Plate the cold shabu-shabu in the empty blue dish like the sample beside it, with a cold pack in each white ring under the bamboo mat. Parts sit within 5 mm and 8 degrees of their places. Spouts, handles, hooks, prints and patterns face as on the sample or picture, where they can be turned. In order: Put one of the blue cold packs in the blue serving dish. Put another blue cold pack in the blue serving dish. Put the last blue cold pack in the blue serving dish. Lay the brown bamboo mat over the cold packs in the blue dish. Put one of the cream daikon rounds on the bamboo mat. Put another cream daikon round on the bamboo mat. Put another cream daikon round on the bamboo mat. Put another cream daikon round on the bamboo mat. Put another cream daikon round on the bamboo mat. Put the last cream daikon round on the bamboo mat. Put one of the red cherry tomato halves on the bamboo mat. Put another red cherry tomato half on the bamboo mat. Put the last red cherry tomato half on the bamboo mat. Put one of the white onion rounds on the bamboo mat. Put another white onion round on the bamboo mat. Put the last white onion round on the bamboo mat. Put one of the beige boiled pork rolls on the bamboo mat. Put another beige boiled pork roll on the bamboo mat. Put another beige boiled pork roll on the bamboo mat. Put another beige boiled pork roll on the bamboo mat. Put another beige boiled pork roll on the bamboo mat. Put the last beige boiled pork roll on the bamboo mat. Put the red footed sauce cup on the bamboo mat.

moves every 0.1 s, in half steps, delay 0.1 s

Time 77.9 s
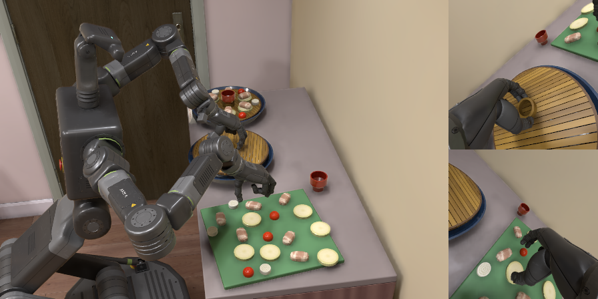C534 R515741538500600500595500531064t515507625i524586626m507586625r490540566l479539559e455698460 L499746607500600500400500491040t516481624i524426625m506426625r490458556l478458551e448682678

L497516501
L497510501t500479495r500499499
L497506501
hold
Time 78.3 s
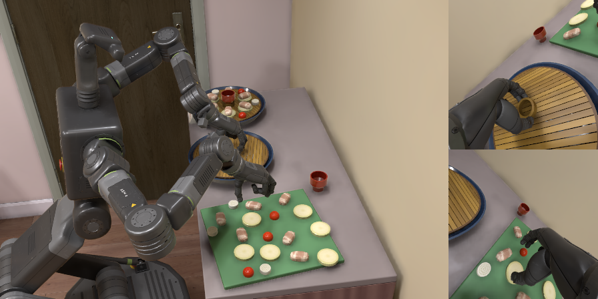C534 R515741538500600500595500531064t515507625i524586626m507586625r490541566l479539559e455698460 L499750606500600500400500491040t515481624i524426625m506426625r490458556l478458551e448684678

hold
hold
Rt500499500i499501500m500499500
Rt501495500i498506500m499487496
Rt500489500i495513500m498466479
